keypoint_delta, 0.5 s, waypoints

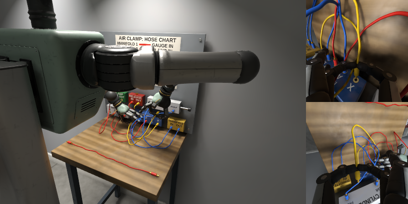R 24 402 803, -28 94 22, -86 -34 38, 0, tips 0 -10 127, 23 78 145, 0 7 130, -23 79 144. L -128 558 1013, 58 81 -7, -75 57 34, 0, tips 0 10 129, 23 -76 146, 0 -7 131, -23 -77 145. Base. Camera 604, 1 37 93, 100 -3 0

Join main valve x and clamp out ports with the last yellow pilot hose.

R500500500t500519487i500500500m500471475r500500500 L508501517500501500500501500t500480485i500500500m500530473r500501501
